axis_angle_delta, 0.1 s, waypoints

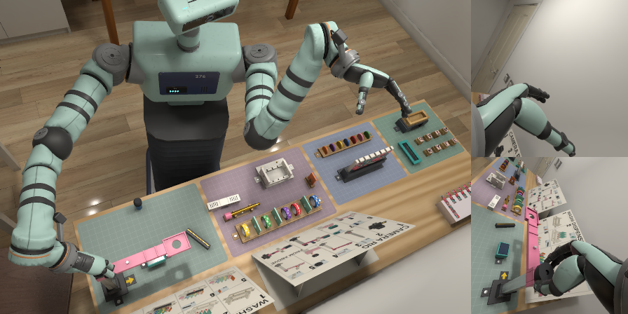R 656 -257 257, 0 -2 -100, 36 93 -1, 33, tips 13 16 104, 18 62 106, 4 62 105. L 492 348 659, 99 -6 -12, -7 -100 -3, 81, tips 13 10 103, 18 -89 104, 3 -89 105. Base. Camera 854 -74 1172, -46 19 -87, 13 98 14

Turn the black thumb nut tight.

right position: -0.1 -0.1 0.0; rotation: 0.00 -0.02 -1.00 30.4; gripper: 1.4; thumb: 0.2 2.5 -0.7; index: -0.1 -1.8 -0.5; middle: 0.0 -0.8 -0.3
left position: 0.0 0.0 0.0; rotation: -0.92 -0.20 -0.32 0.2
base: 0.0 0.1 0.0
